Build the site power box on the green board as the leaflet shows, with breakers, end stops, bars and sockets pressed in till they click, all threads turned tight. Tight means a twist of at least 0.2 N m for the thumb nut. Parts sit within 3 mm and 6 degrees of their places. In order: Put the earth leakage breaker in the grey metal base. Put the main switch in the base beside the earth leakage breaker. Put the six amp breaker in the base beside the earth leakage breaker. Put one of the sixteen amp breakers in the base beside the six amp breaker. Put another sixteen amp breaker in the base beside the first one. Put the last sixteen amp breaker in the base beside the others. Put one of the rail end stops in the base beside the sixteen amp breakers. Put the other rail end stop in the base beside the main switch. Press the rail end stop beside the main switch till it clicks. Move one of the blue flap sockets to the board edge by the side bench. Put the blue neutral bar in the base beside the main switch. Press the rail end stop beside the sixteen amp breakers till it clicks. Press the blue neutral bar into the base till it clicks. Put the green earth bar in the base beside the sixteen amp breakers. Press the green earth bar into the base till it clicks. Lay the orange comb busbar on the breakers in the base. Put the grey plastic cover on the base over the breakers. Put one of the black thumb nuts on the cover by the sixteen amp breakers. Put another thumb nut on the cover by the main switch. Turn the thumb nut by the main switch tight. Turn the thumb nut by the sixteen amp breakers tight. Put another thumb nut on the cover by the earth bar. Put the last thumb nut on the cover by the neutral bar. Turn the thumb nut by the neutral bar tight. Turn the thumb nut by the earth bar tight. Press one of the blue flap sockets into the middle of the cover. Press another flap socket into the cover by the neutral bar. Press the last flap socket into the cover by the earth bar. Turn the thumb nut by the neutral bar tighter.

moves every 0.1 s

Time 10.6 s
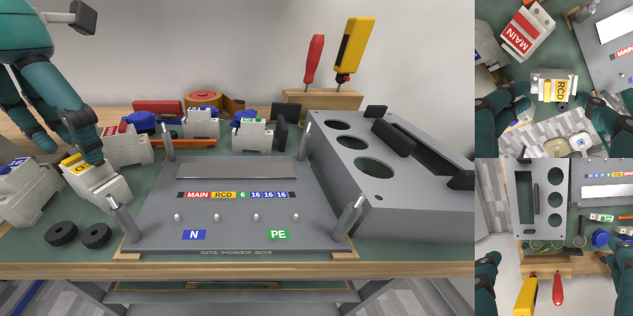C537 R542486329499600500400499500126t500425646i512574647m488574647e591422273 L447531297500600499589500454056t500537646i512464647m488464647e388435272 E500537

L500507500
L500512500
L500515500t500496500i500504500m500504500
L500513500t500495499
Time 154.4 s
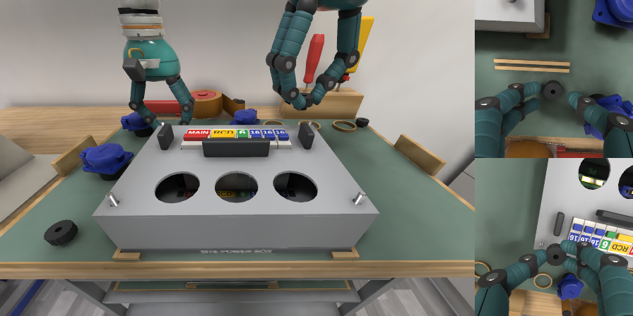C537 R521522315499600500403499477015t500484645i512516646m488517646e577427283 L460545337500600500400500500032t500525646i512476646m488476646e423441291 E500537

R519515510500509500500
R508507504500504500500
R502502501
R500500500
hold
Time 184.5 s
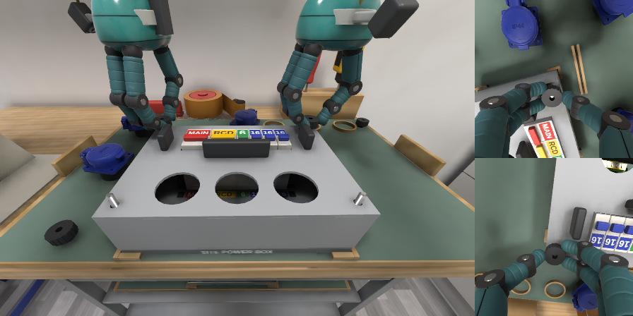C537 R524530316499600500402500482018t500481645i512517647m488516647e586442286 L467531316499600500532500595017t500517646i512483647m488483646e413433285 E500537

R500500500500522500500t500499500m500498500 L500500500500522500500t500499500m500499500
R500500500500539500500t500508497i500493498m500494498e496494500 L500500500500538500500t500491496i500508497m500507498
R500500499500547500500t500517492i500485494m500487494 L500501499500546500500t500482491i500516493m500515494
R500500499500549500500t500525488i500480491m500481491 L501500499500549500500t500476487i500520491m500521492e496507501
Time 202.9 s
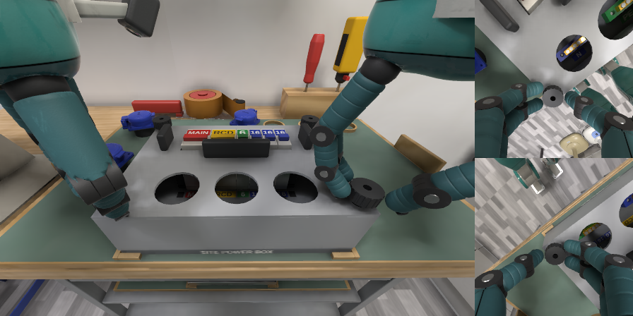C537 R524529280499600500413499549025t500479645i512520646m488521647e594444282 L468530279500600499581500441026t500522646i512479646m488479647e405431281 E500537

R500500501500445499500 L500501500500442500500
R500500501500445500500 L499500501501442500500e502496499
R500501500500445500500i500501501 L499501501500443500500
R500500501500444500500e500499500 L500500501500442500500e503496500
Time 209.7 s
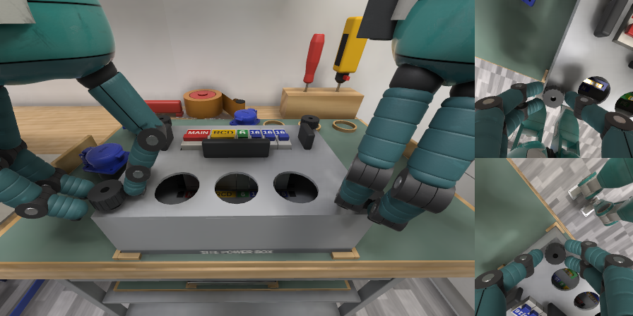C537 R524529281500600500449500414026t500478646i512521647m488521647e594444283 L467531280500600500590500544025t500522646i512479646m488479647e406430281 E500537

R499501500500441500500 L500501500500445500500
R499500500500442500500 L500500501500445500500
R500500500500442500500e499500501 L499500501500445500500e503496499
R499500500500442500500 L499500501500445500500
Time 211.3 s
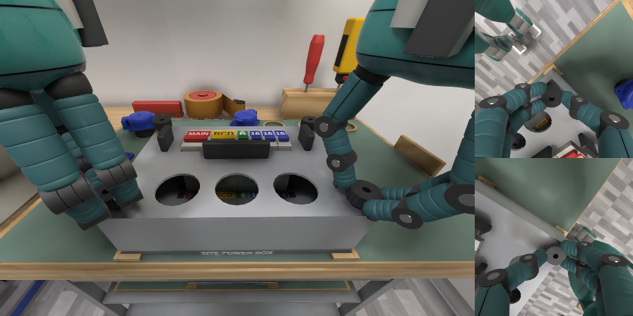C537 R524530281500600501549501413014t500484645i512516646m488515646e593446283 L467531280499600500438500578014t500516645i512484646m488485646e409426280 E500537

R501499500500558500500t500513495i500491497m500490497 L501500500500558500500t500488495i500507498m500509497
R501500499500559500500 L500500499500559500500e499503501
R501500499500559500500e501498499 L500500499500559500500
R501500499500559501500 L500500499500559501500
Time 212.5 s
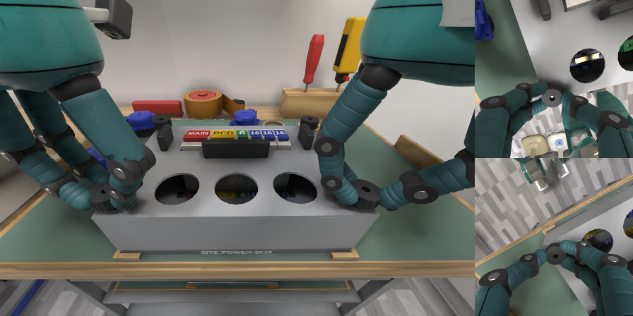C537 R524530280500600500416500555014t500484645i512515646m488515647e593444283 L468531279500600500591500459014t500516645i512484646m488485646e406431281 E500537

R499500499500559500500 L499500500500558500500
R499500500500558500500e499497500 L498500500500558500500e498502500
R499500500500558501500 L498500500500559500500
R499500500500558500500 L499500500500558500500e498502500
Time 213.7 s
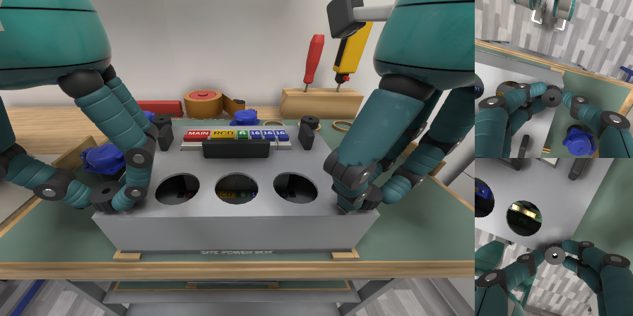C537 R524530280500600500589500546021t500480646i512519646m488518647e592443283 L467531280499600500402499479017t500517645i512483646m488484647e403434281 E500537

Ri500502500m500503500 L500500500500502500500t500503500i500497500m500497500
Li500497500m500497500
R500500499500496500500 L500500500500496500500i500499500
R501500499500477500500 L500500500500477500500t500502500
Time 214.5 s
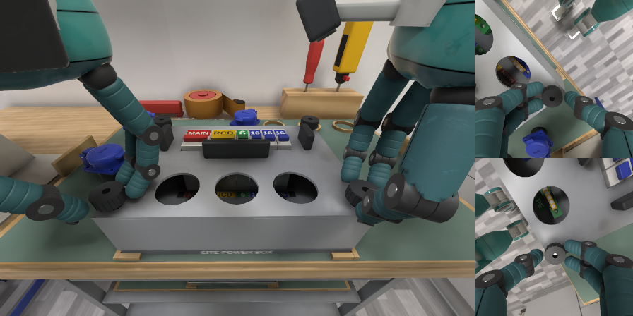C537 R524530280500600500533500595025t500478646i512521646m488521647e593443283 L467531279499600500440499420025t500522646i512479646m488479647e404433281 E500537

R501500500500445500500e501499499 L501500500500447500500
R501500501500445500500 L500500500500447500500
R501500501500445500500 L500500500500447500500e501496499
R501500500500445500500 L500500500500446500500
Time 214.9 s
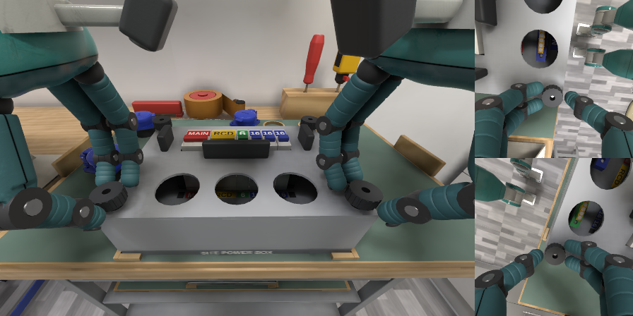C537 R524530280500600500451500587025t500478646i512521646m488521647e593444283 L467531279499600499517499402026t500522646i512479646m488479647e405432281 E500537

R500499500500445500500 L501499500500447500500
R500500500500445500500e500499500 L501500500500447500500e502497500
R500500501500445500500 L500500501501447500500
R500500501500445500500 L501500501501446500500e503497500
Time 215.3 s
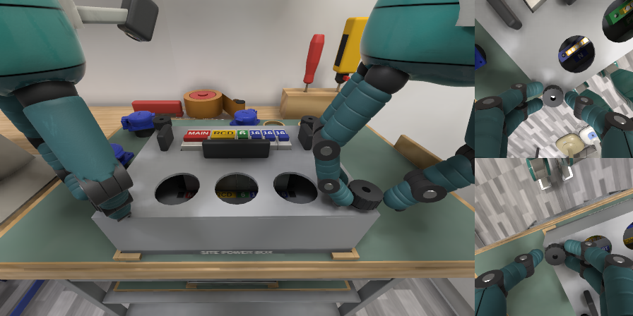C537 R524530280500600500403500522025t500478646i512521646m488521647e593444283 L467531279499600500583500444026t500522646i512479646m488479647e405431281 E500537

R500500501500445500500 L501500500500446500500
R500500501500445500500 L500500500500447500500e502495499
R500500501501445500500 L499500501500447500500
R500500500501445500500e499498500 L500500501500447500500
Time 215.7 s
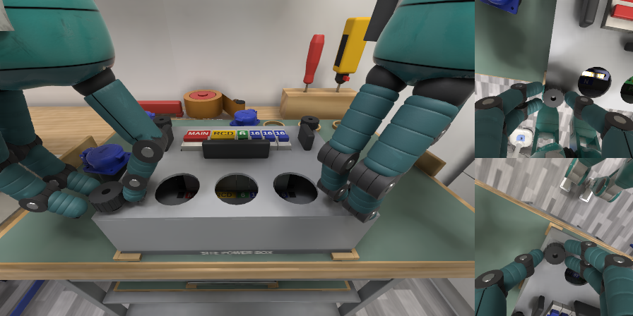C537 R524530281499600500418500442025t500478646i512521646m488521647e594445283 L467531280499600500597501522026t500522646i512479646m488479647e406430281 E500537

R500501500500445500500t500505500i500496501m500495500 L500501500500447500500t500496500i500503500m500504500
R499500500500445500500t500506500i500496501m500494500 L500500501500447500500t500495500i500504500m500505500e503495499
R499499501500449500500t500506500i500495500 L500499501500450500500t500495500m500505500
R499500500500470499500t500501500i500494500m500494500 L500500500500471500500t500495500i500504500m500505500
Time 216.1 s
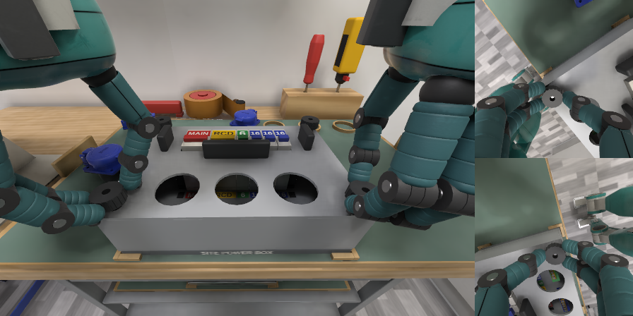C537 R524530281499600500477500403018t500482646i512518647m488517647e594445283 L467531280500600500560500580020t500519646i512481646m488482647e407429280 E500537

R500501499500495499500i500493499m500499499 L499501500500496500500t500499500i500504500m500500499
R500500500500523500500t500503499i500499499m500498499 L499500500500522500500t500498499i500500501m500501499
R501500500500544501500t500514495i500494497m500492497e501498499 L500500499500542500500t500489496i500506498m500507498e499501501
R501500500500554500500t500522490i500488494m500485494 L500500499500552500500t500480491i500512495m500515495
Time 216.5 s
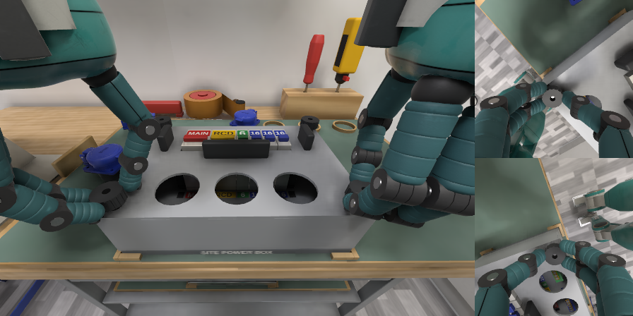C537 R524530281500600500460500408015t500483646i512515647m488516647e593444283 L467531280500600500573500569016t500517646i512484647m488484646e407429281 E500537

R500500500500556500500t500521490i500486494m500484494 L500500499500554500500t500481492m500514495
R500499499500556500500t500522489i500485494m500482493 L500500499500555500500t500480490i500513494m500515494e499502500
R500499499500557500500t500524488i500483493m500481492 L499500499500555500500t500478489i500514494m500517493
R500500499500557500500t500525487i500482492m500480491e499497500 L499500499500555500500t500476487i500516493m500519492e499501500
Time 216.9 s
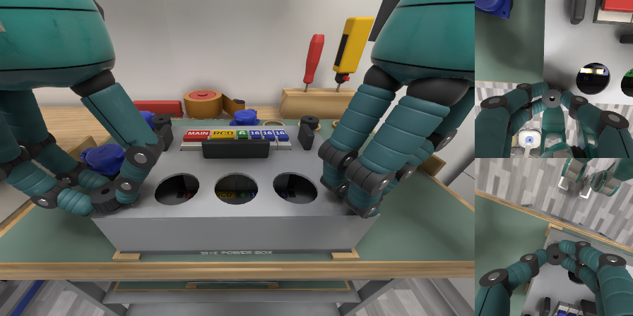C537 R524530280500600500404500471012t500485645i512514646m488515647e594445283 L468531280500600500600500492013t500515645i512486646m488485646e406431281 E500537

R499499499500557500500 L499500499500555500500
R499499499500557500500 L499499499500555500500m500518492
R499499499500557500500e499498499 L498499499500556500500t500477488e497501499
R499499500500557500500 L498500500500555500500
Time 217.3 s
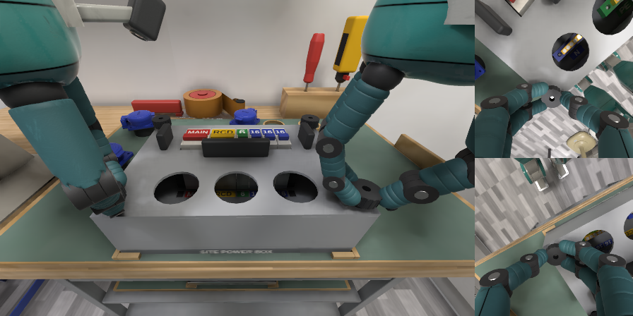C537 R524530280500600500416500554012t500485645i512514646m488515646e593444283 L467531279499600499561500420013t500515645i512485646m488485646e405432281 E500537

R499499500500558500500 L498500500500555500500e498501499
R499499500500558500500 L498499500500556500500
R499499500500557500500e499497500 L499499500500555500500e497501500
R500499500500557500500 L499499501500555500500
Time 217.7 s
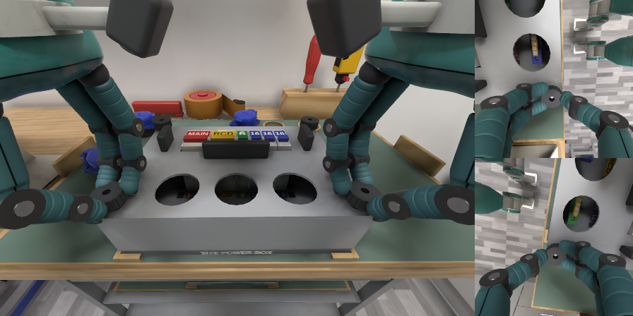C537 R524530280500600501488499599012t500485645i512514646m488515646e593444283 L467532279499600500481500402013t500515645i512485646m488485646e405433281 E500537

R500499500500556500500 L499499501500555500500e497501500
R500499501500557500500e499498500 L499499501500556500500
R500499501500558500500 L500499501500556500500
R500499501500557500500 L500499501500556500500
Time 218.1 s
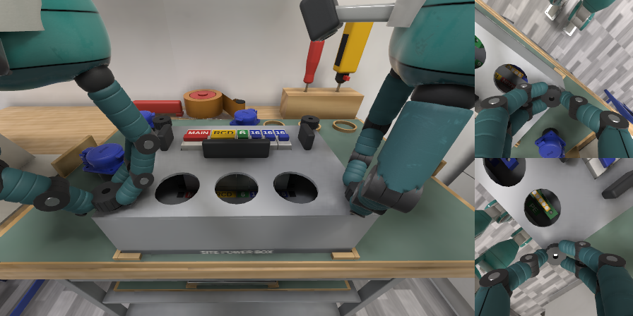C537 R524530280500600501567499574012t500485645i512514646m488515646e592443283 L467531279499600500414499449013t500515645i512485646m488485646e404434281 E500537

R500499500500553500500e500498499 L500499501499552500500e499501500
R501499500500534500500 L501499500499533500500
R501499500500512500500 L501499499500512500500
R501499499500503500500 Li500520492m500516493
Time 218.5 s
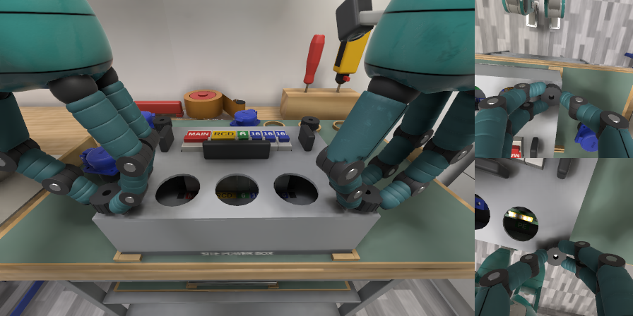C537 R523531280500600500595500532012t500485645i512513646m488515646e592443283 L467532280499600500400499495013t500515645i512483646m488487646e403434281 E500537

hold
hold
R500500500t500519491i500487495m500484494 Lt500482492i500516494m500512495
Rt500507497i500496498m500494498 L501500498500499500500t500494498i500505499m500504499
Rt500499500i500501500m500501500 Lt500501500i500499500m500499500
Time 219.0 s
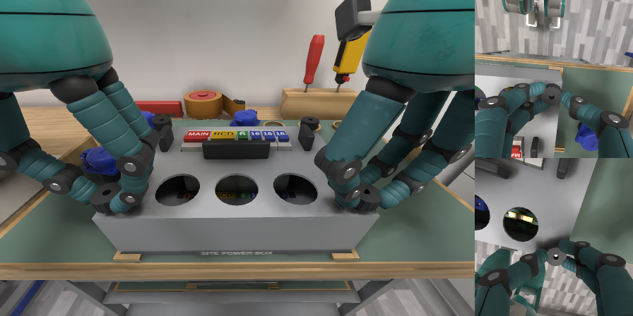C537 R523531280500600500595499532014t500484645i512514646m488516647e592443283 L467532280499600500400499495014t500516645i512482647m488487646e403434281 E500537

Rt500498500i500502500m500502500 L501500497500498500500t500502500i500498500m500498500
Rt500497500i500503500m500503500 Lt500503500i500497500m500497500
R500500499500500500500t500496500i500505500m500503500 L501500498499495500500i500497500m500497500
R500497499t500494499i500508500m500506499 L500500498499476500500m500497500
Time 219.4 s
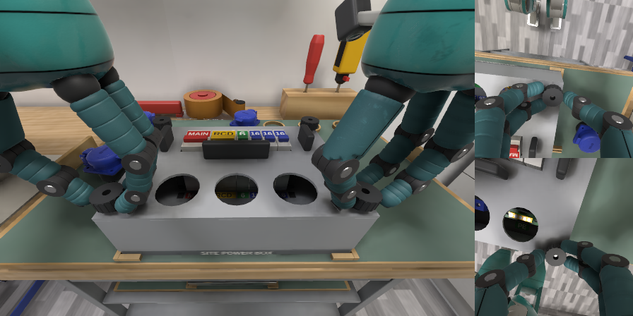C537 R523530280500600500595500532021t500480646i512518646m488520647e592443283 L467532280499600499401499486021t500520645i512479647m488483646e403434281 E500537

R500494499t500495500i500509501m500504500 L500500498500456500500i500505500m500499500e502497500
R500490500i500506500 L500500499500447500500i500505500
R500487500i500502500 L501500499500448500500i500505500m500499500
R500488501i500499500 L500499500500468500500i500502500
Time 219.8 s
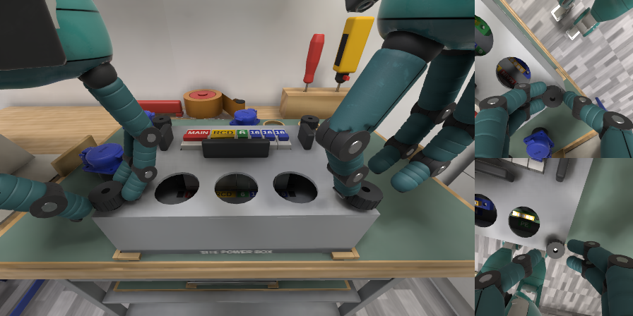C537 R523525280500600501595500532030t500476645i512524646m488523647e592441282 L467531279499600499436499423020t500520645i512483647m488482646e404434281 E500537

R500493500 L500500500500492500500t500491497i500507497m500506498
R500497500 L500500500500502500500t500482493i500513495m500514496
L500500500500507500500t500485494i500511495m500512496e502496499
L499500500500524500500t500486494i500512495
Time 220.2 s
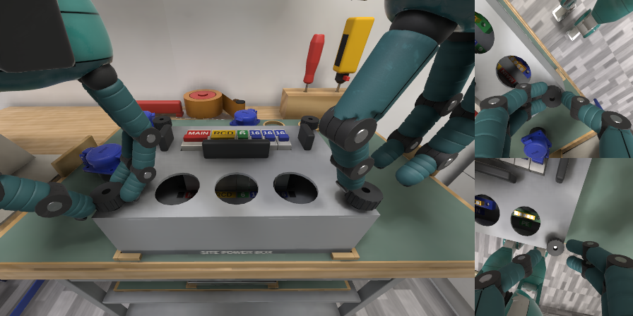C537 R523524280500600501595500532030t500476645i512523647m488523647e593440282 L467531279499600499430499428016t500517645i512484646m488484646e404434281 E500537

L499500500500541500500t500484493i500514495m500512496
L500500501500551500500t500481492i500516494m500513495e499502501
L500499500500552500500t500486494i500514495m500509497
L501499499500534500500t500484493i500516494m500509497
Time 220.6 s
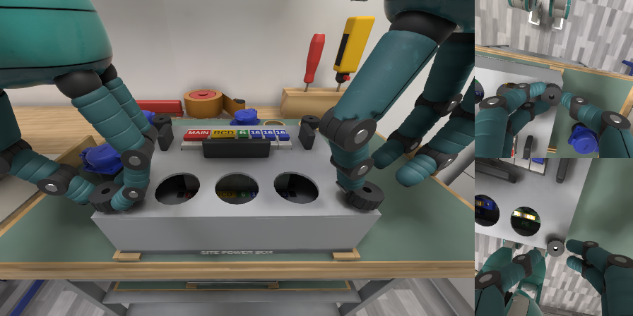C537 R523524280500600500595500532030t500476645i512523647m488523647e593440282 L467531280499600500400499490013t500516644i512483647m488489645e403434281 E500537

Lt500481491i500520492m500508496
Lt500479489i500522490m500508496
hold
Lt500478489i500524489m500509496
Li500524490
R499497503500497500500t500492500i500508500m500508500 L500499497t500489496i500513496m500504499
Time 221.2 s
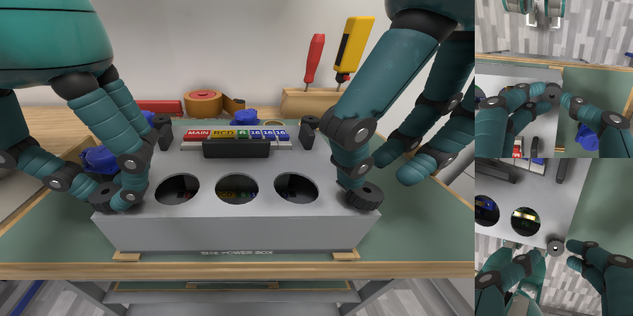C537 R523524280500600500595500532030t500476645i512523647m488523647e593440282 L467531280499600500400499495011t500515644i512483646m488491644e403434281 E500537

R496493510500492500500t500487500i500513500m500513500 L500500499t500501500i500501500m500499500
R492492522500483500500t500488500 L500500500t500502500i500499500m500498500
R488496536500471500500i500508500e488502507 Lt500503500i500497500m500497500
R484499547500462500500 Lt500503500i500497500m500496500
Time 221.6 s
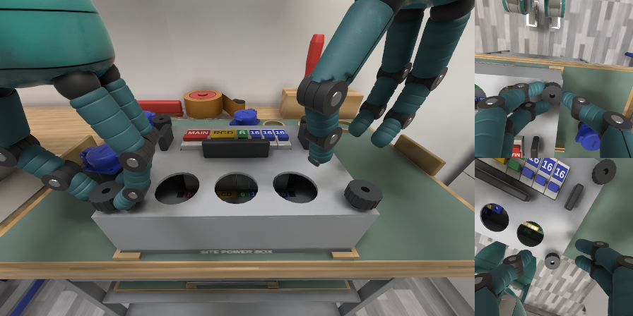C537 R520522290500600500583500556054t500464645i512535647m488535647e590440283 L467531281499600500400499495016t500518644i512481647m488489645e403435281 E500537

R482500554501458500500 Lt500505500i500496500m500491501
R481501556501456500500 L500497499t500508500i500493499m500485501
R481500556500455500500 L500492499t500516501i500486500m500474501
R481504556500454500500e469516514 L499488502500497500500t500515501i500487500m500479501
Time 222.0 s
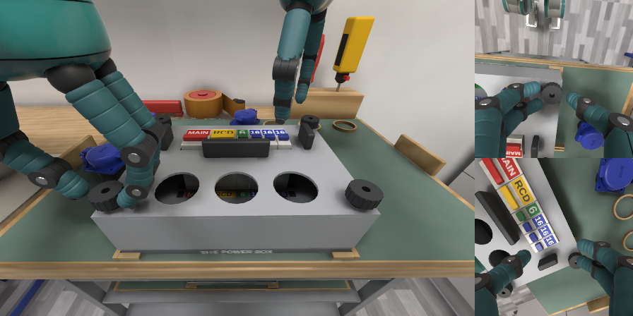C537 R512522314500600500532500595056t500463645i512536647m488536647e580446290 L467530280499600500400499495035t500526645i512474646m488475646e402434281 E500537

R480510556501454500500e465519513 L496489505500492500500m500488501
R481520554501457500500e462527512 L492492511500484500500
R483530551501459500500e459532510 L488496517500475500500i500498500
R486533541501466500500 L484499521500467500500m500501500
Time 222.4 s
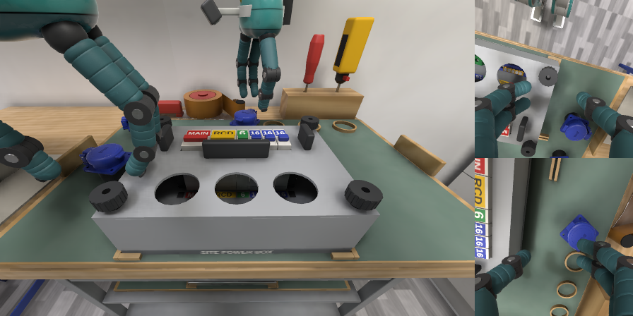C537 R504530338500600499467501594056t500463645i512536647m488536647e562458295 L463526285499600499404499471056t500537645i512465647m488463647e399432278 E500537

R491525527501478500500 L481500524500462500500e489500492
R495513515502488500500 L480500526500461500500e490498492
R498505506502495500500 L481500526501460500500
L481502525501460500500
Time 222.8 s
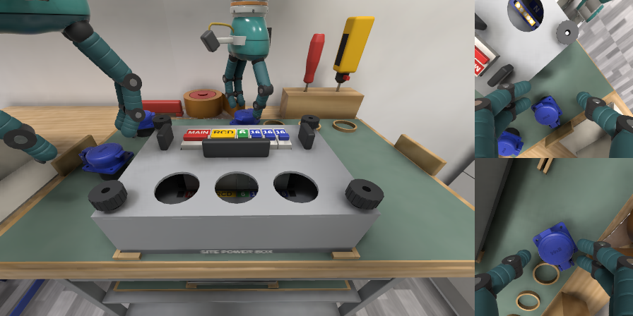C537 R501537346500600500447500585056t500463645i512536647m488536647e554464296 L455526296500600499437499422056t500537645i512464647m488464647e393432274 E500537

L480506525500460500500
L481514525500462500500e498506501
L483523523500465500500
L487524517501473500500
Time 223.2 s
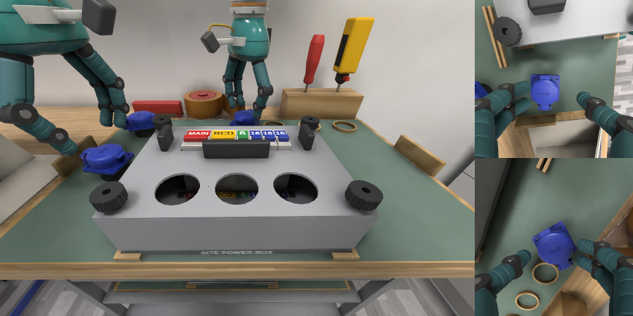C537 R501537346500600501447499585056t500463645i512536647m488536647e554464296 L446533307500600499491499400056t500537645i512464647m488464647e392436274 E500537

L492520511501482500500
L496511506500490500500
hold
hold
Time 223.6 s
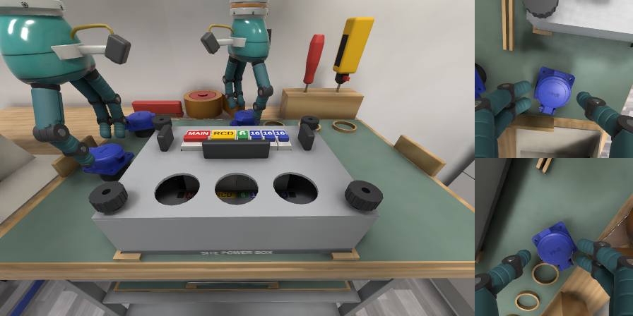C537 R501537346500600501447499585056t500463645i512536647m488536647e554465296 L444538310500600499509499400056t500537645i512464647m488464647e392439276 E500537

L500500500
hold
L499502500
L499506500
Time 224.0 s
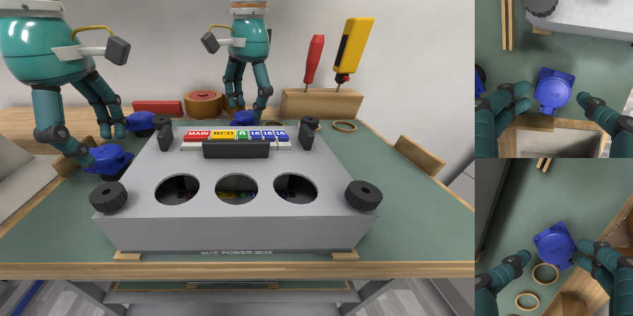C537 R501537346500600501447499585056t500463645i512536647m488536647e554465296 L444539310500600499508499400056t500537645i512464647m488464647e392439276 E500537

L499509499t500498500i500502500m500501500
L499509499t500492499i500506499m500506499
L500507500t500498500i500502500m500502500
Lt500491498i500508499m500508499
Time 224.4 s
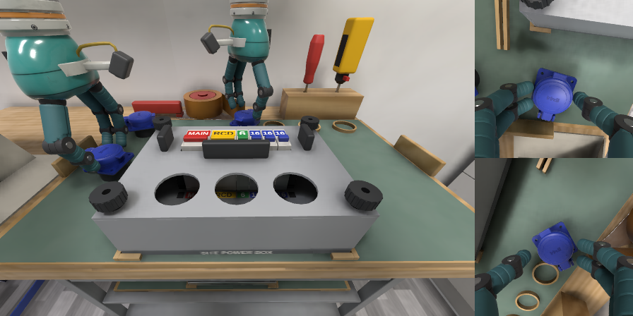C537 R501537346500600501447499585056t500463645i512536647m488536647e554465296 L444542310500600499508499400048t500533645i512468646m488467646e392441277 E500537

Lt500501500i500500501m500501500
Lt500497500i500503500m500503500
Lt500502501i500499500m500504500
Lm500504501
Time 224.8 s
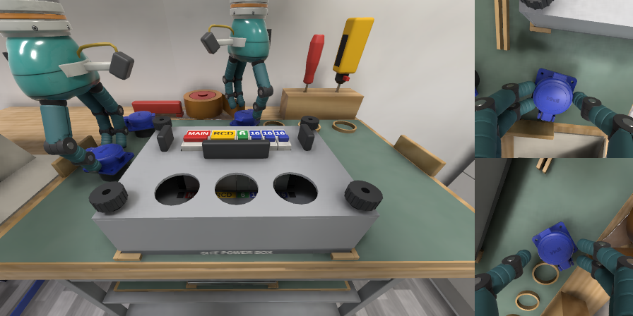C537 R501537346500600501447499585056t500463645i512536647m488536647e554465296 L444542310500600499508499400044t500531645i512470647m488470646e392441277 E500537

L500501500500499500500m500504500
Lt500496500i500503500m500502500
L500500500500500500500t500488497i500509498m500507498
L500500500t500481495i500515497m500512497
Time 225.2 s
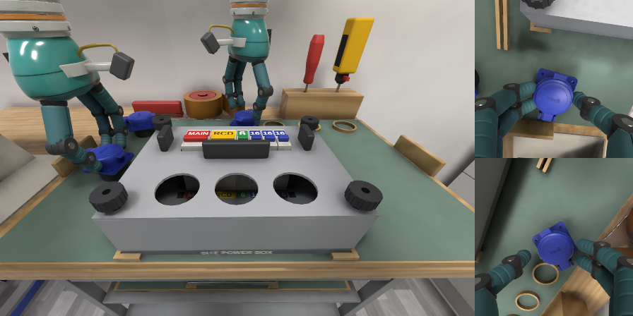C537 R501537346500600501447499585056t500463645i512536647m488536647e554465296 L444543310500600499509499400041t500529645i512471646m488472646e392441277 E500537

Lt500481494i500514496m500514496
Lt500481494i500515496m500516495
hold
L500501500m500516496
hold
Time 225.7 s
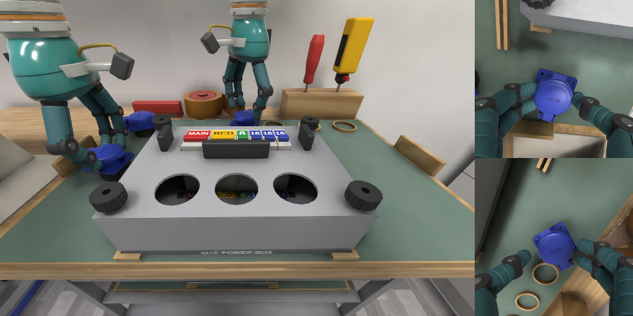C537 R501537346500600501447499585056t500463645i512536647m488536647e554465296 L444543310500600499509499400039t500529645i512472646m488473646e392441277 E500537

hold
L500495500
L500488500
L501476500500501500500e498485493
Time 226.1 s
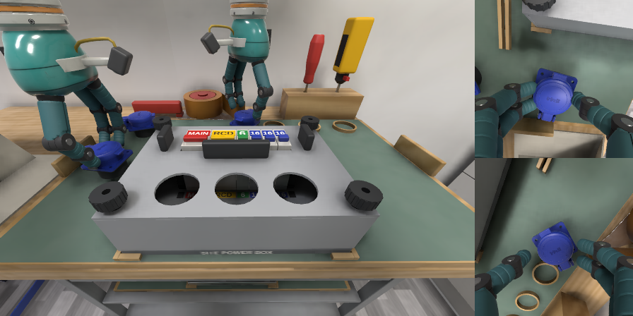C537 R501537346500600500447499585056t500463645i512536647m488536647e554465296 L444540310500600499509499400039t500529645i512472646m488473646e392440276 E500537

L503465498500503500500e498480490
L512458494500509500500e500480490
L522455489500517500500e504479492
L534463483500526500500e514481500
